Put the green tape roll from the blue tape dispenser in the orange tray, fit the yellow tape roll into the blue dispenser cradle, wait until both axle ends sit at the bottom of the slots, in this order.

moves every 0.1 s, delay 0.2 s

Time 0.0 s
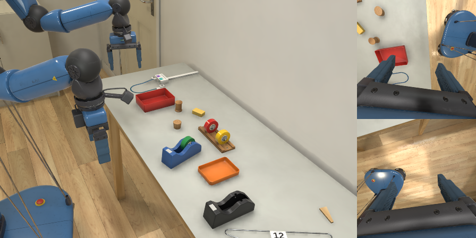C534 R451642415505600498542496409094e377609443 L451643542504600497402503483094e371601552

hold
B502500500
B506501500
B512501500
B517501500
B522502500
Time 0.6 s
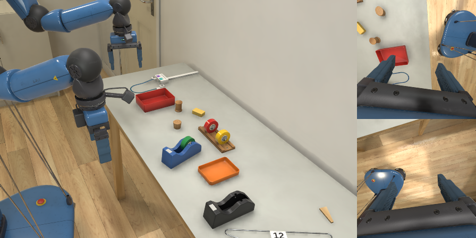C534 R452642416505600498542496409094e378609443 L452643542504600497402504483094e372601552

B527503500
B530502500
B532502500
B533503500
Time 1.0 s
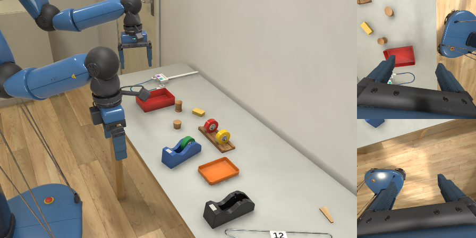C534 R463642419505600498542496409094e387609446 L463643546504600497402503483094e381601555

B533503500
B532503500
B530503500
B527502500
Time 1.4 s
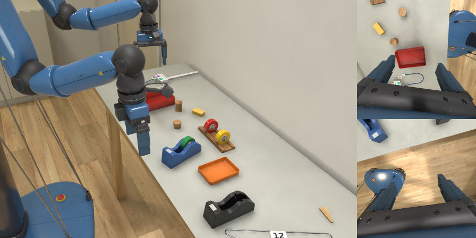C534 R477642424505600498542496409094e401609450 L477643550504600497402503483094e395601560

B522501500
B517501500
B512501500
B507501500
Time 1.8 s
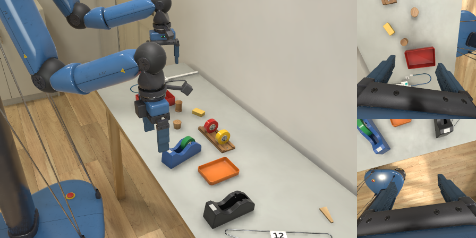C534 R488642427505600498542496409094e412609454 L488644554504600497402503483094e406601564

hold
hold
hold
hold
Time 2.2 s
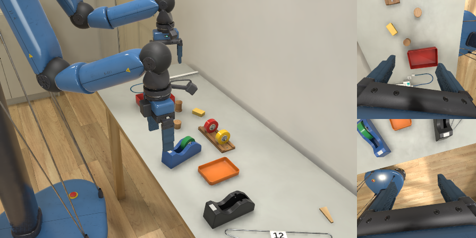C534 R490642428505600498542496409094e416609455 L490644555504600497402503483094e410601565

hold
hold
R502503506502499497482
R503506514503497494500
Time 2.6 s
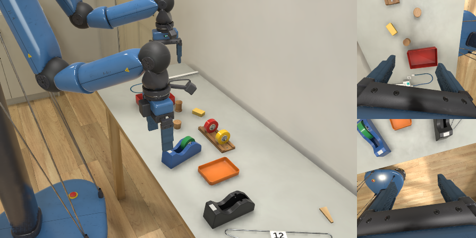C534 R489642428505600498542496409094e415609455 L490643555504600497402503483094e410601565

R503510522505496490500 L499499500
R505513528507495487500
R506515530508494486500
R507515531509494486500
